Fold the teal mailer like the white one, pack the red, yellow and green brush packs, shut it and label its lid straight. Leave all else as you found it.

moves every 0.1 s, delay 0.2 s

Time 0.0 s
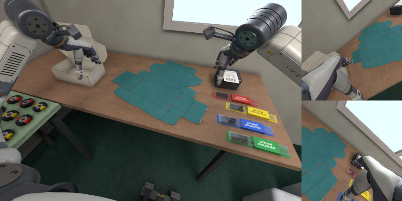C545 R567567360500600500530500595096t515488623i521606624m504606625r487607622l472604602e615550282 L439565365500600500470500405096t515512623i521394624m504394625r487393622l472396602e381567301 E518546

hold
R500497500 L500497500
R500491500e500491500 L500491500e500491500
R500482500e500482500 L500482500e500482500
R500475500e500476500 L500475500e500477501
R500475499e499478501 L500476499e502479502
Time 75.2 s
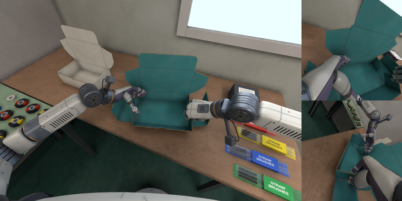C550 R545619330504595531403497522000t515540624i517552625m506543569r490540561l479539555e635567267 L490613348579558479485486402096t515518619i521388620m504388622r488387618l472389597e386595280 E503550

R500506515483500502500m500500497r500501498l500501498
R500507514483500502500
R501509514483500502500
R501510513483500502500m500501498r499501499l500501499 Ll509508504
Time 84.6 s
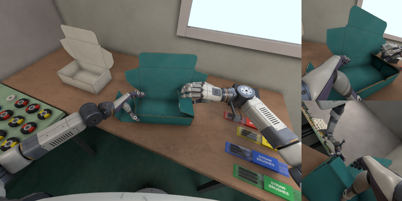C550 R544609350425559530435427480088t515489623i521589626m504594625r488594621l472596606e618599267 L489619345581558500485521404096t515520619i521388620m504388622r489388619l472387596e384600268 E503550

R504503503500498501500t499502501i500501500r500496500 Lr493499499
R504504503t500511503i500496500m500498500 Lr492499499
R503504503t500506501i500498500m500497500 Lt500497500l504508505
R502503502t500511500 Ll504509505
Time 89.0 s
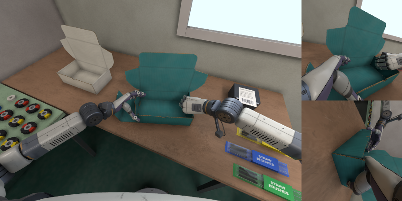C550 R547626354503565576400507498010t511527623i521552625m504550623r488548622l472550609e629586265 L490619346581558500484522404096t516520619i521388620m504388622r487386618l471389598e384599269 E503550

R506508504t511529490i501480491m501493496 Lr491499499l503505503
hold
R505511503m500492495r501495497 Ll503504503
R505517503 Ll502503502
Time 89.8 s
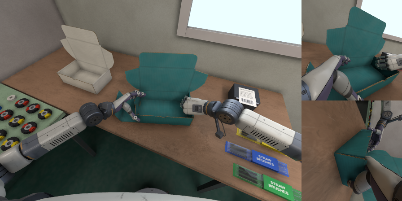C549 R548627355503564577400507498004t511529623i521548625m505548623r488546621l472549609e629586265 L490619346581558500484522404096t516520619i521388620m504388622r486386618l470387596e384600269 E503550

R506528503 Lr494501500
Lt499500500l504505503
Lr495502501l505507505
Ll506508505
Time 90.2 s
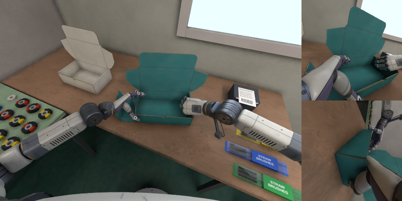C549 R548628355504564577400507499004t508529622i520548624m505547623r488546621l472549609e629586265 L490619346581558500484522404096t516519619i521388620m504388622r485384617l469385594e385600270 E503550

R506528503 Lt500499501r496503501l506509506
R506530504
R506532504 Ll506509506
R506533504 Lt500498501r495502501l506509506
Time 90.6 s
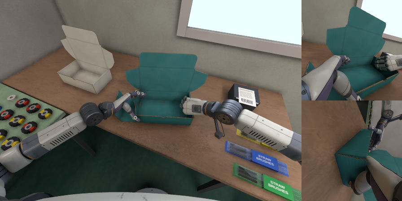C549 R548628355504564576400507499004t508529622i520548624m505547623r488546621l472549609e629586265 L490619346581558500484521404096t515520619i521388620m504388622r487386617l470386595e385599270 E503550

R506534504
Lt500497501l505508505
R501504504499500500500 L501503505499500500500l506509506
Ll506510506
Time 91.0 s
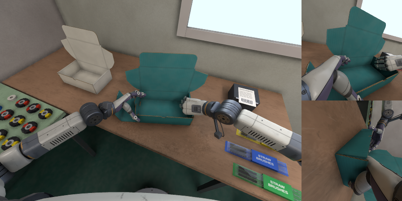C549 R548628355504565576400507499004t508528622i520547624m505547622r488545621l472549609e629587266 L490619346581558499484521404096t515520619i521388620m504388622r487387618l471387596e385599270 E503550

R501506505 L501503503t500497501
Rt508528490i499485493r500498499 Lr494499500l505507504
Lr494498500l505508504
Lt500497501
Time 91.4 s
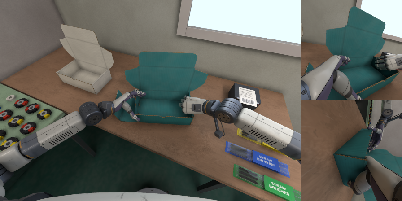C550 R547627354504566575400507499004t510529622i520548624m505547623r488546621l472549609e628586264 L489618346581559500484522404096t515520619i521388620m504388622r488389619l472390598e384599269 E503550

R502508502500500500500t507526491i498486493 Lr493498499
R502513502500502499500t506525492i498487494m500497499
R503517503499503499500t506524492 Lr493498499l505508505
R504521503498504498500t508524493i497488495
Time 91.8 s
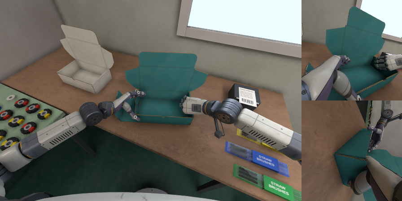C550 R547627355504565576400507499004t510528623i521548625m505547623r488546621l472549609e628586264 L490619346581558500483522404096t515518619i521388620m504388622r488388619l472390598e384599269 E503550

R505524503498504498500t508524493 Ll505508505
R504525503498505497500t508523493i496489495 Lt501500500l504507504
R505526503497506496500 Ll504507504
R505527503497506495500 Lt501501500
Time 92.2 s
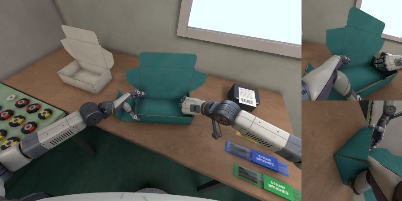C549 R547628356508563577400507504004t509527623i526546624m505546623r488545621l472549609e627590264 L490619346581558500483522404096t515517620i521388620m504388622r488387618l472390598e384599270 E503550

R505528504497507494500i494492496 Lr494498499l504506503
R504529504497509494500 Ll503504503
R504530504497509494500t509522494i495490495r501498499 Lt501500500l503503502
R503531505498509494500i498488494 Lr494500499l502501500
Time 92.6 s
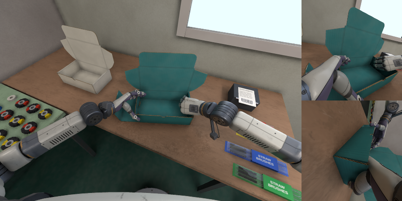C549 R547629356511563577401509507004t508528622i524547625m505547623r488546621l472549609e625591265 L490618347581558500483523404096t515518620i521388620m504388622r488387618l472393600e384599271 E503550

R502531505499510494500r501497499 Ll502502501
Ll501501500
Lr495501501l500499499
Ll500498499
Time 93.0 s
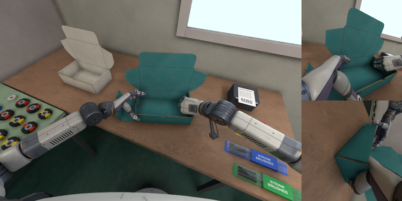C549 R548629357516563576401513510005t508531622i517551625m505550624r487549622l472549609e624592266 L490618347581558500483523404096t515518620i521388620m504388622r487385617l472393600e384599271 E503550

Lr496502501l500497498
Ll500497498
Lr496503501l499497497
Lr497503501l499497497
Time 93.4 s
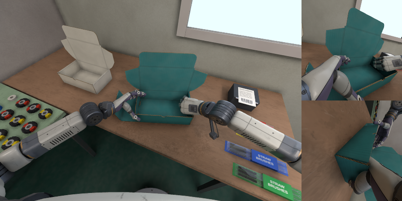C549 R548629357517563576402514510005t509532622i517552626m505551624r487549622l472549609e625592267 L490618347581558500484523404096t515518620i521388620m504388622r486385617l471391599e384599271 E503550

Lr497504502l500497497
Rt508521493i502483493
R499530504500509499500t508522492i502482492m500492497r501495498 Lr498504502l500495496
R499529504501509499500t508523492i499481492
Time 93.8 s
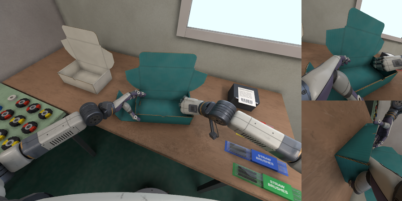C549 R548629357517563576402514510005t509532622i517552626m505551624r487549622l472549609e625592267 L490618347581558500484523404096t515518620i521388620m504388622r486385617l470390598e384599271 E503550

R500529504500508498500i495482492 Ll500495495
R500529504501508498500 Lr499504502l502501500
R499528504502508499500 Ll502503502
R499528504502508499500 Ll501501501
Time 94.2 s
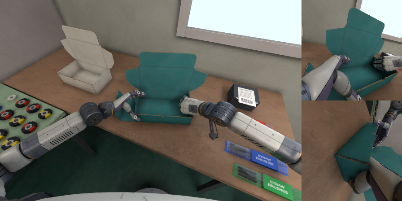C549 R548628357517561577401514511005t510532622i522552626m505551625r487550622l472549609e625592266 L490618346581558500484522404096t515518620i521388620m504388622r486386618l470385594e384599270 E503550

R499528504503508501500 Ll500500501
R498528504503508502500
R498528504502508502500 Lr499503501
Ll501502501
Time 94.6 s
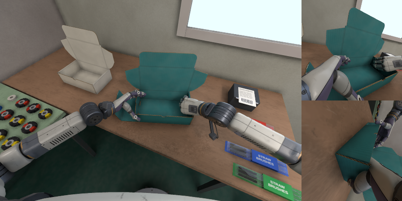C549 R549628357518558579402516511005t513534622i523554627m506553626r487551623l472549609e625592265 L490618346581558500484522404096t516518620i521388620m504388622r487387618l471388597e384599270 E503550

hold
Lr498502500
Ll500501501
R497527502t504519493 Lr498501500
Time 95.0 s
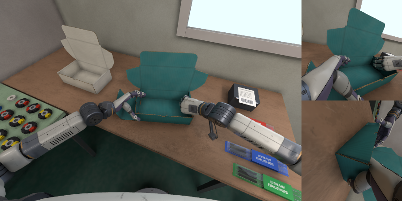C549 R549628357520558579402516513005t513534622i523554627m505553626r487550623l472549609e624593265 L490619346581558500484522404096t516518620i521388620m504388622r488388619l472388597e384599270 E503550

R498523501499505504500t504517494i497482492m499492496 Lr498500500
R499518500497504506500t504515495i497483493 Ll501503502
R501512499497503507500t504514496r501495497
R503507498498502504500t506514496i499487494m500494497 Lr498499500l501503503
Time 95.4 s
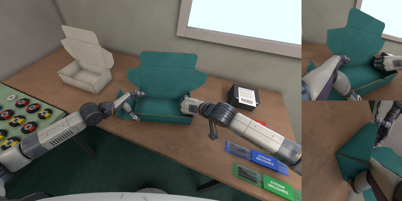C549 R549628357519560578402514512005t512533622i522553626m505552625r487550623l472549609e625593265 L490619346581558500484522404096t516518620i521388620m504388622r488388618l471388597e384599270 E503550

R504507498499501503500i499488495r501496498 Ll501504503
R504509498500500503500t507514496r501496498 Ll501503502
R504514498t506513497i498489496m501496498 Lr496499500l500503502
R504519498499500500500 Lr496498500
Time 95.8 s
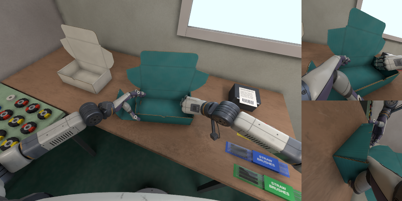C550 R549628355513565575401506512005t510531622i522550625m504551625r487550622l472549609e626591262 L490618346581558500484522404096t516518620i521388620m504388622r489388618l472389598e384599268 E503550

R504523498r501497498
R505526498 Lr496499500
R505526498
hold
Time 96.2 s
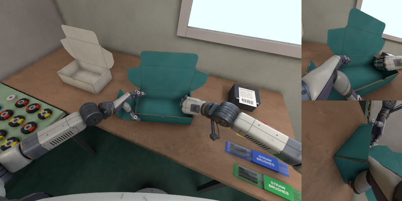C550 R549629356512565575401504512005t509530623i522549625m504550624r488549622l472549610e626591263 L490619346581558500484522404096t516518620i521388620m504388622r488387618l472389598e385599269 E503550

Lr496499499
hold
Rr500499500
R506526499
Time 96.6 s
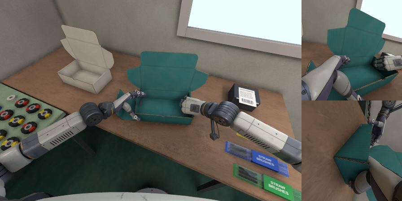C550 R548629356511567574401504511005t508529623i522548625m504549624r488549621l472549609e626591264 L490619346581558500484522404096t516518620i521388620m504388622r488387618l472389598e385599269 E503550

R506527499
R506529499 Lr496499500
R506530500
Ll501504503
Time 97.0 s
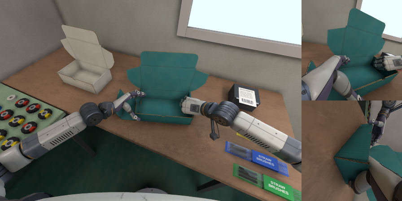C549 R549630356511567573401504512005t508529623i522548625m504549624r488549621l472549609e626591264 L490619346581558500484522404096t516518620i521388620m504388622r488387618l471389597e385599270 E503550

hold
R506529500
Lr496500500
R506529500 Ll502504503
R506531500
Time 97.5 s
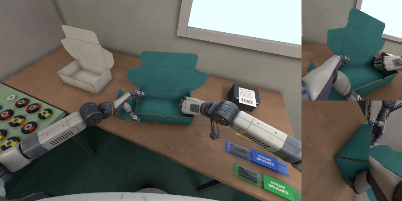C549 R548630356511568573401504511005t508529623i522548625m504549624r488549622l472549609e626591264 L490619346581558500484522404096t516518620i521388620m504388622r487386618l471389598e385599270 E503550

R506533500
Ll502505503
R502503503499500500500 L502502504499500500500
Ll502505503
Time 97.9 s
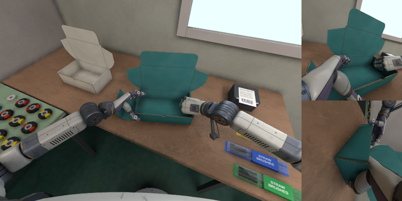C549 R548630356511568572401504511005t508529623i522548625m504549624r488549621l472549609e626591265 L490619346581558500484522404096t516518620i521388620m504388622r487386618l472390598e385599270 E503550

Lr496499499l501500500
L499503499l500498498
Lr496498499
Rt505514496r500498499 Ll500499498
